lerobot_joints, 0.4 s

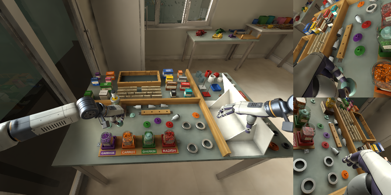R joints 52 101 -66 118 113 -44 -39, 400 -400 243, 0 0 -100, 71 71 0, 96, tips 15 -12 123, 21 106 124, 4 106 125, -13 107 122, -28 104 102. L joints 59 53 -80 112 59 -47 12, 496 134 135, 1 0 -100, -64 77 0, 2, tips 15 -34 124, 16 -58 126, 7 -44 67, -10 -40 58, -22 -41 53. Torso joints 866. Base. Camera 131 -3 698, 70 -3 -72, -4 -100 0
{"right_j1.pos": 52.2, "right_j2.pos": 101.0, "right_j3.pos": -66.2, "right_j4.pos": 117.8, "right_j5.pos": 113.1, "right_j6.pos": -43.6, "right_j7.pos": -39.3, "right_grip.pos": 100, "right_thumb_x.pos": 15.0, "right_thumb_y.pos": -12.1, "right_thumb_z.pos": 123.1, "right_index_x.pos": 21.1, "right_index_y.pos": 105.7, "right_index_z.pos": 124.2, "right_middle_x.pos": 4.0, "right_middle_y.pos": 106.3, "right_middle_z.pos": 125.3, "right_ring_x.pos": -12.5, "right_ring_y.pos": 106.7, "right_ring_z.pos": 121.6, "right_little_x.pos": -28.1, "right_little_y.pos": 104.4, "right_little_z.pos": 102.2, "left_j1.pos": 58.6, "left_j2.pos": 53.2, "left_j3.pos": -79.6, "left_j4.pos": 112.4, "left_j5.pos": 59.4, "left_j6.pos": -46.6, "left_j7.pos": 12.3, "left_grip.pos": 2, "left_thumb_x.pos": 15.1, "left_thumb_y.pos": -34.2, "left_thumb_z.pos": 123.9, "left_index_x.pos": 15.7, "left_index_y.pos": -57.8, "left_index_z.pos": 125.7, "left_middle_x.pos": 6.5, "left_middle_y.pos": -43.7, "left_middle_z.pos": 66.6, "left_ring_x.pos": -9.7, "left_ring_y.pos": -40.5, "left_ring_z.pos": 58.1, "left_little_x.pos": -21.5, "left_little_y.pos": -40.6, "left_little_z.pos": 53.1, "t1.pos": 865.7, "forward.pos": 0.0, "left.pos": 0.0, "turn_left.pos": 0.0}

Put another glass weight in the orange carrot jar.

{"right_j1.pos": 52.2, "right_j2.pos": 101.0, "right_j3.pos": -66.2, "right_j4.pos": 117.8, "right_j5.pos": 113.0, "right_j6.pos": -43.7, "right_j7.pos": -39.2, "right_grip.pos": 100, "right_thumb_x.pos": 14.9, "right_thumb_y.pos": -12.0, "right_thumb_z.pos": 123.1, "right_index_x.pos": 21.1, "right_index_y.pos": 105.6, "right_index_z.pos": 124.3, "right_middle_x.pos": 3.9, "right_middle_y.pos": 106.3, "right_middle_z.pos": 125.3, "right_ring_x.pos": -12.6, "right_ring_y.pos": 106.7, "right_ring_z.pos": 121.6, "right_little_x.pos": -28.1, "right_little_y.pos": 104.3, "right_little_z.pos": 102.2, "left_j1.pos": 58.5, "left_j2.pos": 52.7, "left_j3.pos": -78.0, "left_j4.pos": 126.1, "left_j5.pos": 52.1, "left_j6.pos": -55.9, "left_j7.pos": 25.7, "left_grip.pos": 0, "left_thumb_x.pos": 17.1, "left_thumb_y.pos": -50.7, "left_thumb_z.pos": 118.0, "left_index_x.pos": 18.6, "left_index_y.pos": -41.8, "left_index_z.pos": 119.6, "left_middle_x.pos": 6.5, "left_middle_y.pos": -43.7, "left_middle_z.pos": 63.6, "left_ring_x.pos": -9.7, "left_ring_y.pos": -41.7, "left_ring_z.pos": 56.7, "left_little_x.pos": -21.5, "left_little_y.pos": -41.5, "left_little_z.pos": 51.1, "t1.pos": 865.7, "forward.pos": 0.0, "left.pos": 0.1, "turn_left.pos": 0.0}
